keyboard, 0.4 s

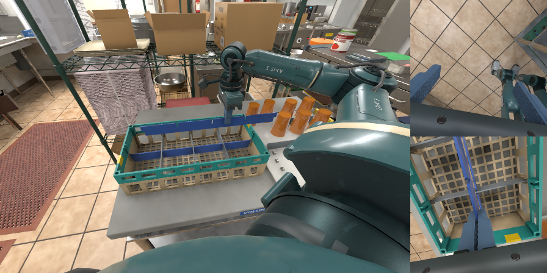R 79 328 455, 1 100 0, -17 0 99, 2. L -554 260 -95, 0 100 0, 77 0 64, 110. Base. Head -40 42. Camera 517, 0 67 74, 100 0 0

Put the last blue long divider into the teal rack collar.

R> a62 f18 s12 x2
